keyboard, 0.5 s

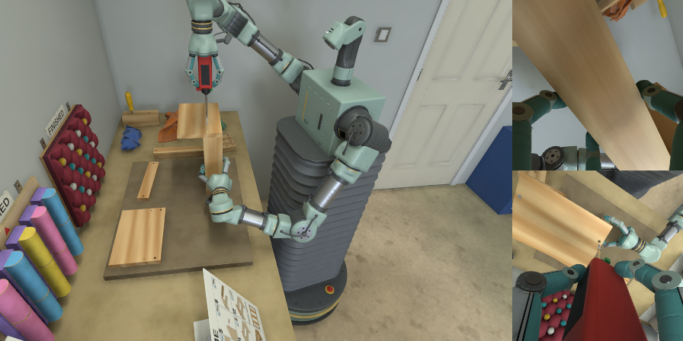R -141 384 925, 1 100 2, 16 2 -99, 38, tips 0 -23 146, 26 15 146, -24 13 146. L -108 733 924, -16 0 99, -99 0 -16, 75, tips 0 56 147, 31 -26 146, -31 -26 146. Base. Camera 900, 4 63 78, 100 -6 0

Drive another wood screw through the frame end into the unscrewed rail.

R> a2 f10 w1 x15 L> r1 x9 thumb 0 1 0 index 4 0 1 middle -4 0 1
